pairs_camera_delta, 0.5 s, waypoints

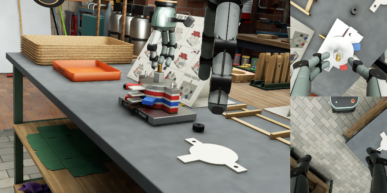R 80 -17 411, -9 96 26, 15 -25 96, 126, tips 0 -75 146, 12 74 147, -12 74 147. L 41 -97 994, -9 96 26, -49 19 -85, 42, tips 0 30 145, 12 -28 146, -12 -28 146. Base. Camera 317, 9 -96 -27

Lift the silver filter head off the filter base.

R: position x=+0 y=+1 z=+0 rotation rx=+0.1 ry=+0.0 rz=+0.1 index index_x=+0 index_y=+0 index_z=+0 middle middle_x=+0 middle_y=+0 middle_z=+0 | L: position x=-2 y=+30 z=+8 rotation rx=+0.0 ry=+0.1 rz=-0.4 grip=-1 thumb thumb_x=+0 thumb_y=-2 thumb_z=+0 index index_x=+0 index_y=+2 index_z=+0 middle middle_x=+0 middle_y=+1 middle_z=+0 | base forward=+0 left=+0 turn_left=+0.0
